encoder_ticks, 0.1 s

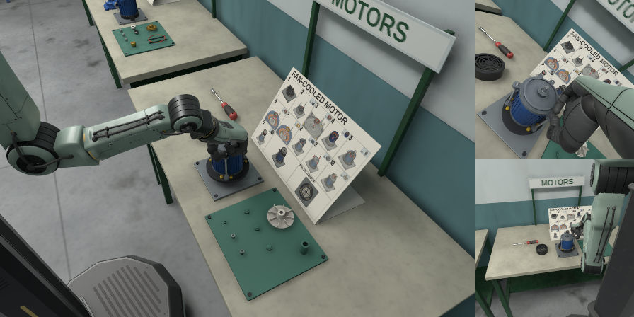R joints 33 -3 108 17 -73 -28, 504 -183 141, 0 0 -100, 100 -9 0, 0, tips 22 44 128, 25 67 130, 8 53 88, -13 49 78. Torso joints 840. Base. Camera 77 -704 835, 46 51 -72, 74 -67 0
2419,2017,3277,2242,1221,1730,0,22,44,128,25,67,130,8,53,88,-13,49,78,840,0,0,2048

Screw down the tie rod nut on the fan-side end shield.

2369,1995,3300,2118,1262,1939,0,23,49,126,25,63,129,8,53,84,-13,49,76,840,0,0,2048
